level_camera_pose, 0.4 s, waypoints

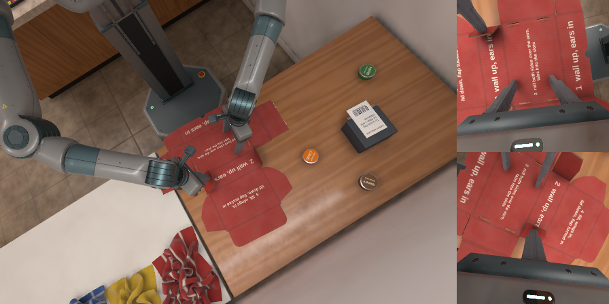R -221 867 148, 22 97 10, 69 -8 -72, 0. L -132 904 298, -26 96 -13, -44 0 90, 88. Base. Camera 922, -15 95 27, 99 16 0
R445717287522597510569492428000 L467726324474596487456500590088 B500500500

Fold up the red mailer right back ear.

R450726289514599507569495428000 L467729325473596488456499590088
